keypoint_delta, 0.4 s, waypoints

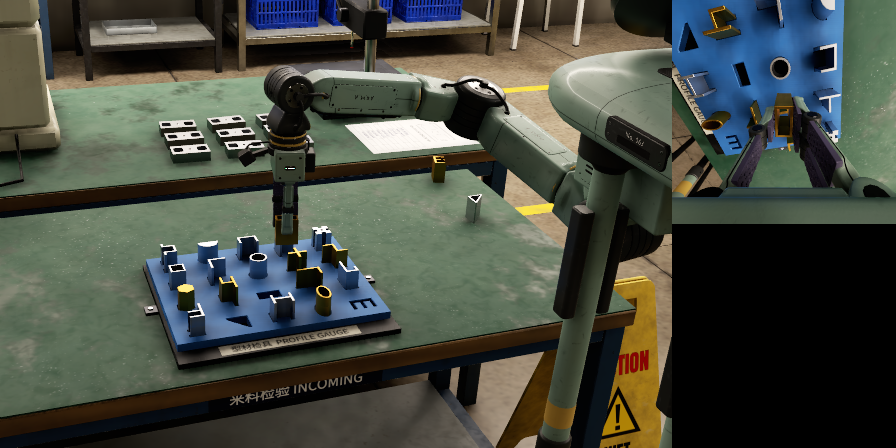R -57 733 1497, 0 100 1, -15 -1 99, 19. Base. Camera 851, 2 44 90, 100 -4 0

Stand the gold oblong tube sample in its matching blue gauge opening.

R477539423504499509496500487 B500500500
